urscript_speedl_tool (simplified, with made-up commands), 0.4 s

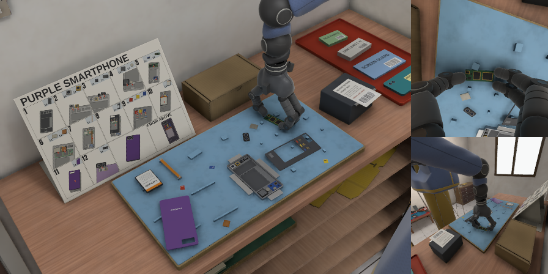R 125 1005 1137, -1 100 0, 74 1 -67, 54, tips 0 -39 164, 15 38 166, -15 38 166. Camera 1034, -5 68 73, 100 8 0

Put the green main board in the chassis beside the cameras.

speedl(in_tool([-0.002, 0.001, 0.002, 0.00, 0.00, 0.00]), a=5)
rq_move(173)
set_thumb([0.000, 0.007, -0.009])
set_index([0.000, -0.011, -0.015])
set_middle([0.000, -0.012, -0.016])
